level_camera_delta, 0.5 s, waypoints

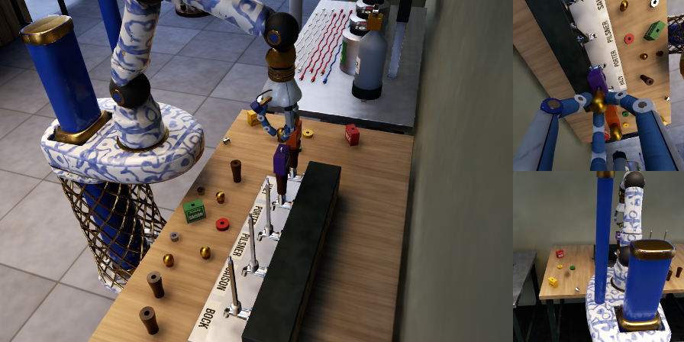R 39 601 837, 1 100 0, -35 0 94, 23, tips 0 -19 146, 17 10 146, -17 10 146. Base. Camera 941, -3 66 75, 100 4 0

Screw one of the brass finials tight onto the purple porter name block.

R500519500500500500486t500508496i490493495m510494495 B500500500
